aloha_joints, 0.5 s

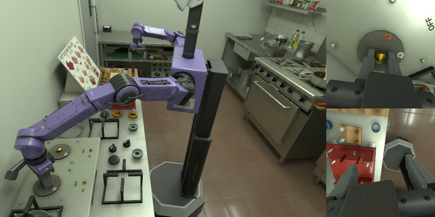R joints 155 84 42 124 60 125 -125, 386 -349 248, 0 0 -100, -87 -50 0, 94. L joints 117 38 -6 49 9 -73 -132, 545 596 86, 0 0 -100, -86 51 0, 25. Torso joints 795. Base. Camera 122 1042 771, 2 -84 -55, -99 -9 9
[2.036, 0.664, -0.109, 0.863, 0.152, -1.274, -2.312, 0.26, 2.697, 1.468, 0.742, 2.162, 1.048, 2.188, -2.190, 1.00, 0.795, 0.000, 0.000, 0.000]

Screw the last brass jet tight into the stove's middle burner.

[2.039, 0.653, -0.138, 0.869, 0.191, -1.267, -2.229, 0.35, 2.697, 1.469, 0.741, 2.162, 1.047, 2.189, -2.191, 1.00, 0.795, 0.000, 0.000, 0.000]
